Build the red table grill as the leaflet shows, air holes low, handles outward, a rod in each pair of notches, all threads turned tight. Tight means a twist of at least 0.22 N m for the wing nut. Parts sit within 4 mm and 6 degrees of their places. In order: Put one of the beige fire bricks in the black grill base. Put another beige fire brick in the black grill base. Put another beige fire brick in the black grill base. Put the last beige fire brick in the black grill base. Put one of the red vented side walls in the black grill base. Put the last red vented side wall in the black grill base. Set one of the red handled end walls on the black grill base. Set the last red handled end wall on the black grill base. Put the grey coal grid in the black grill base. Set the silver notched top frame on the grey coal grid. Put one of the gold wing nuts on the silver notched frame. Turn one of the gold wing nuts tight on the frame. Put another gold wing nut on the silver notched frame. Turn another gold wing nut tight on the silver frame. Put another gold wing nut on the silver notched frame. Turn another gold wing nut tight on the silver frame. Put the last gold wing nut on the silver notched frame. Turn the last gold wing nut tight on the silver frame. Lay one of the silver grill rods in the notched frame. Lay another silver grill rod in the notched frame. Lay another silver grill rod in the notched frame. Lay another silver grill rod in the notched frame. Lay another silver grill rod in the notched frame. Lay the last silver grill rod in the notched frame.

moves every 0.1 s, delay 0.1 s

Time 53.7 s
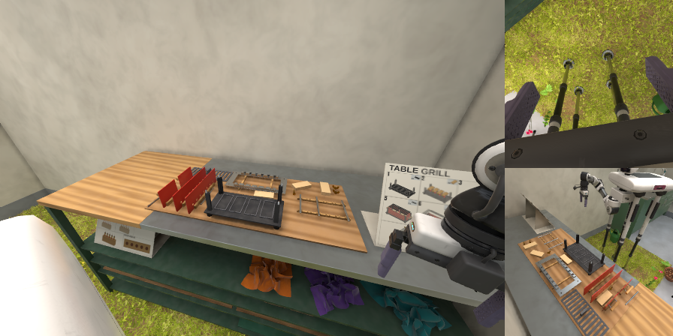C527 R572577288500600500583500444110e585548203 E534528

hold
R500497500
R500490500e500491500
R500482500e500482500
R500479500e500478500
R500481500e500480500
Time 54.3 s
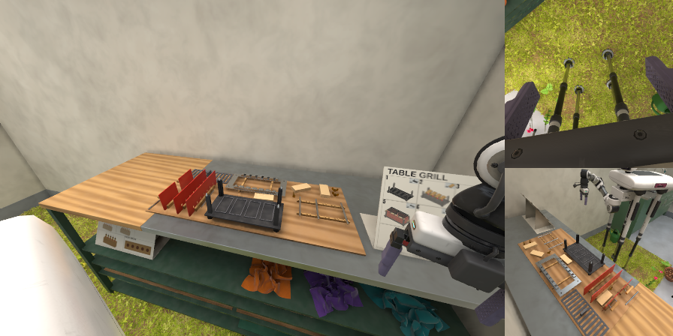C527 R572577288500600500583500444110e585549204 E534528

R500486500e500484499
hold
R500499500
hold
hold
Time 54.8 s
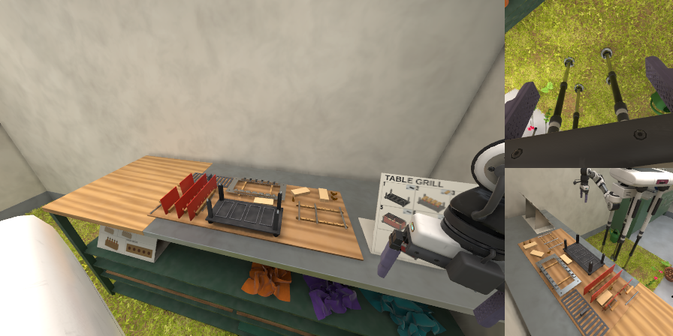C528 R572577288500600500583500444110e585548203 E534528

hold
B502500503
B508500512
B515501524
B523501536
B529502547
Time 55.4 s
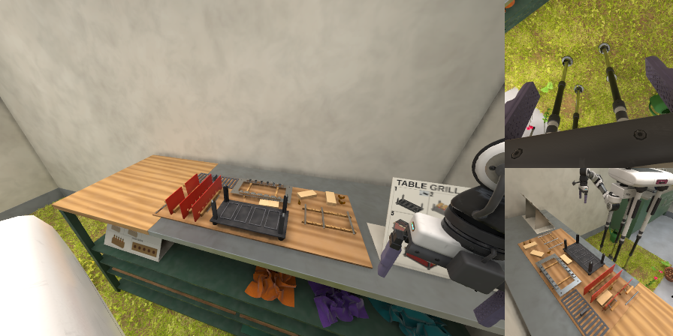C527 R572577288500600500583501444110e584548201 E534528

B535502556
B539503563
B543503568
B545504572
B546504574
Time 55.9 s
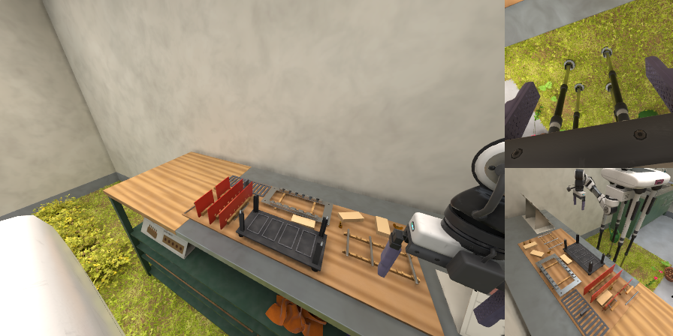C527 R572577288500600500583500444110e583548199 E534528

B546504574
B544504571
B541504566
B537503560
B532502552
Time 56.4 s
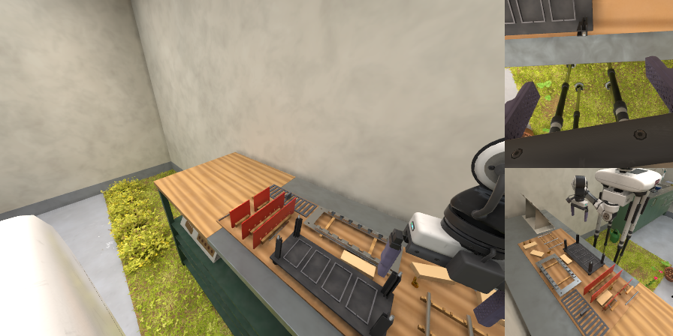C528 R572577288500600500583500444110e584548199 E534528

B526502542
B519501531
B512500520
hold
hold
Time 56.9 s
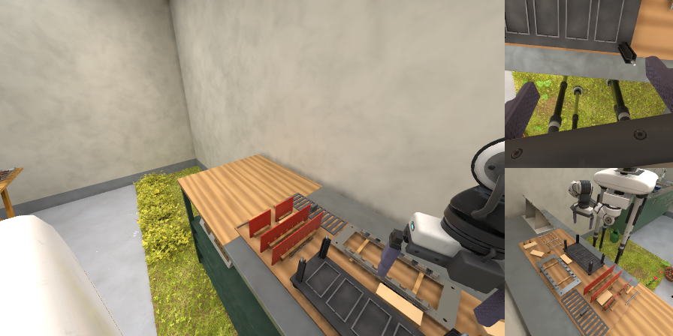C528 R572577288500600500583500444110e584548203 E534528

hold
hold
hold
E498501
E482509
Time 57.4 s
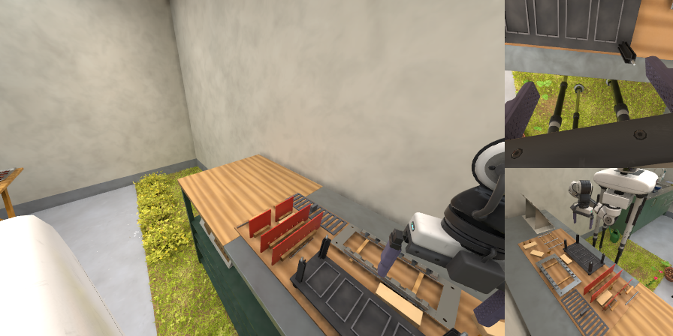C528 R572577288500600500583500444110e585548203 E534528

E454523
E419540
E390555
E373563
E371564
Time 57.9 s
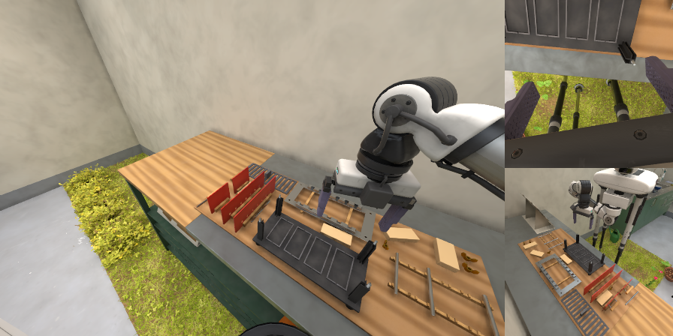C538 R546573310500600500597500477110e588544235 E514538

E386557
E415542
E450525
hold
hold
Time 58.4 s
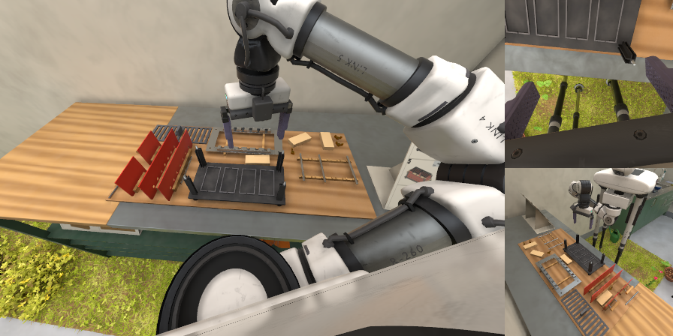C552 R502569324500600500597500526110e574539279 E485552

hold
hold
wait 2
R500507506500501500500
R501515514500503500500
R502526524500505500500
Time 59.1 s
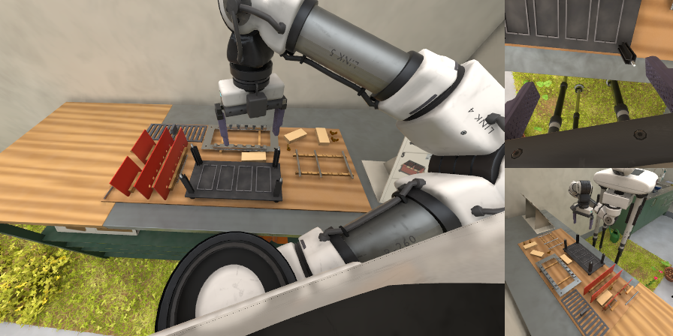C552 R500569325500600500596500527110e573540281 E484553

R502535533500507500500
R502542538500508500500e497513518
R502546540501508500500e495514520
R502548540501508499500e495517522
R502548540501508499500e494520523
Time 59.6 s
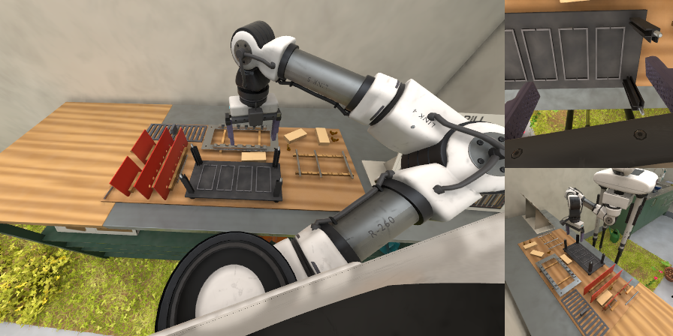C552 R501589343499600499599501515110e572546290 E484553

R502547536501507500500e494520520
R502543531501506500500
R502533521501504500500
R501522512501502500500
R500511505
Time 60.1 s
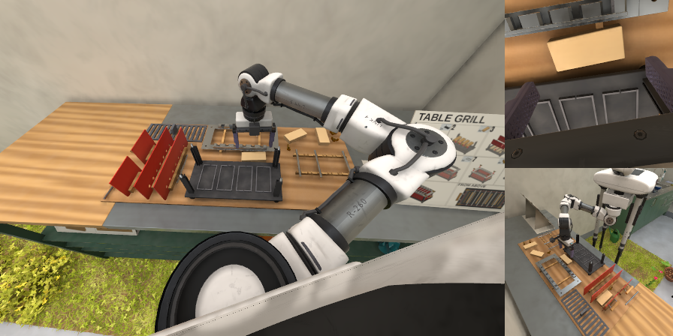C552 R502612360500600499600500503110e569556300 E484553

hold
R500500500
R500500500500501500500
R500500500
R500500500500500500500
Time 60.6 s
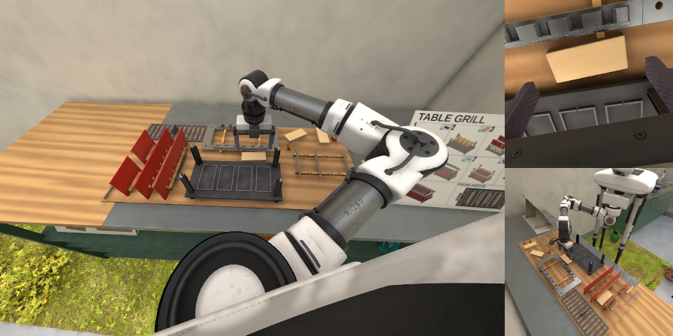C552 R502615362500600500600500501110e569558301 E484553

R500501500
R500508500
R500517500
R499525500
R499528500500500501500
R500523500
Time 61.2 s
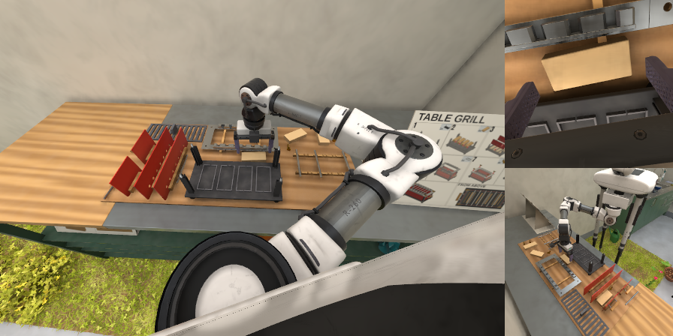C552 R502621362500600500600500502110e569561301 E484553

R500516500
R500508499
R500503500
hold
R500500500
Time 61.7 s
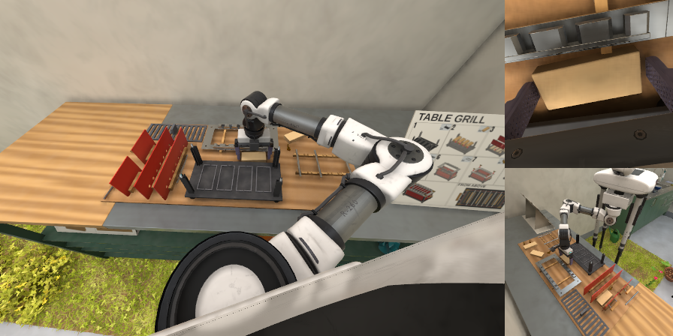C552 R502629362499600500600501501110e569565302 E484553

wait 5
R501499499500500500476
hold
R500500500
hold
hold
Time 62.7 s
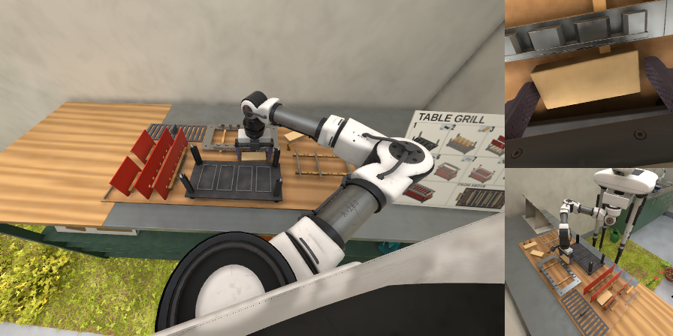C552 R502629361499600500600501502103e570565301 E484553

hold
R500496500
R500488500
R498478498501504500500
R494470493500511500500
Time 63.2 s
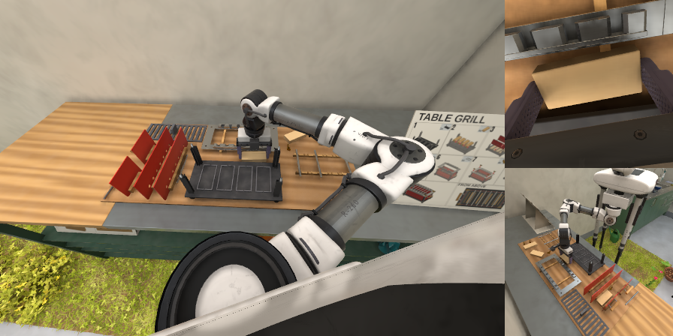C552 R502627361499600500600501502098e570564301 E484553

R489471487500521500500
R484480482500531500500
R481488478500537500500
R480493477500538500500
R479496477500539501500
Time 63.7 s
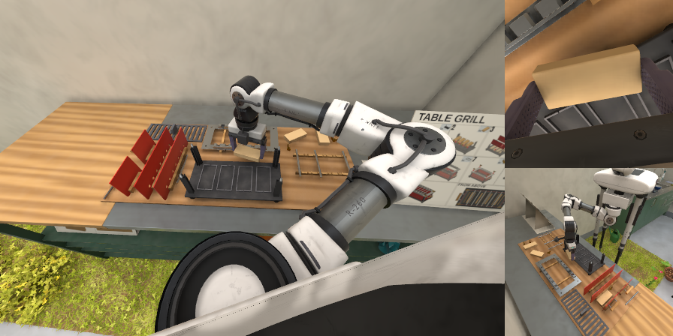C552 R496615354500600500591501458098e568554300 E484553

R479498477500539501500
R480499477500539500500
R480500477500539500500e495495505
R481500478500537501500e496501506
R483501480500533501500
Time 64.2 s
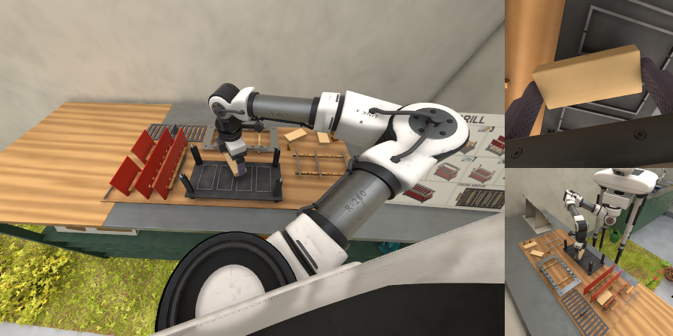C552 R485614341500600501539500408098e565547301 E484553

R486501484500526500500e494495505
R490501489500518500500e498508507
R495500494500511501500e500512505
R498500498e501506502
R500500500500501500500e499501501
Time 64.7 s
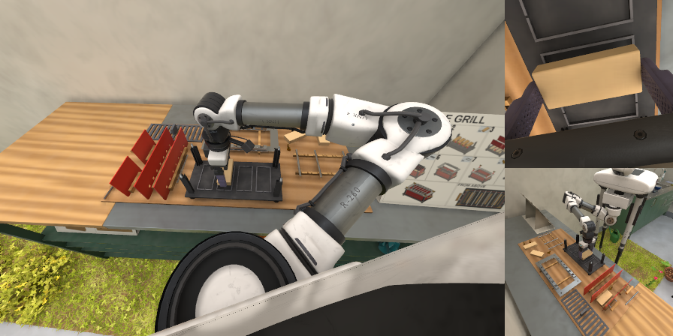C552 R478615333500600500496500400098e563549304 E484553

R500500500
hold
R500502500
R499507499499500500500
R499510499
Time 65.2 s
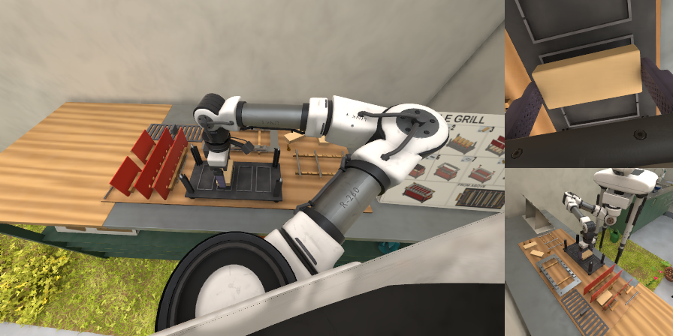C552 R478616333500600500495500400098e563549304 E484553

R499510500
R500509500
R500507500
R500506500
R500506500
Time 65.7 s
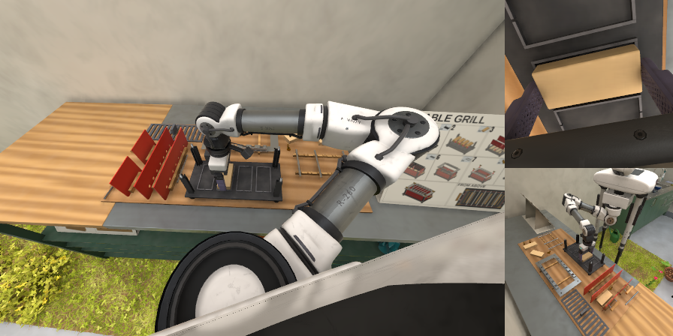C552 R478621333500600500495500400098e563551305 E484553

R500504500
hold
R500501500
hold
hold
R500500500
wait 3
R500500500500500500510
R500500500500500500509
hold
hold
